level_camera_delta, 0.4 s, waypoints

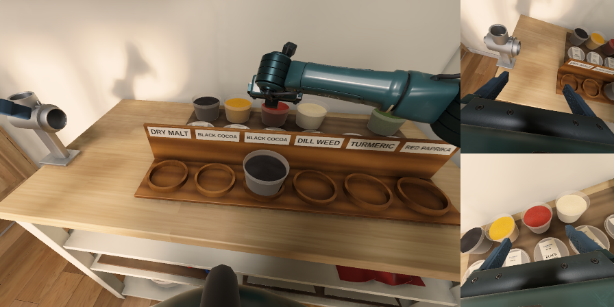R 132 266 554, 23 61 76, 96 0 -28, 110. L -395 160 291, 7 71 70, 99 0 -10, 110. Base. Head -2 41. Camera 1251, 0 66 75, 100 0 0

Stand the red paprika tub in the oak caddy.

R527605596500503499500 L500500500 B500500500
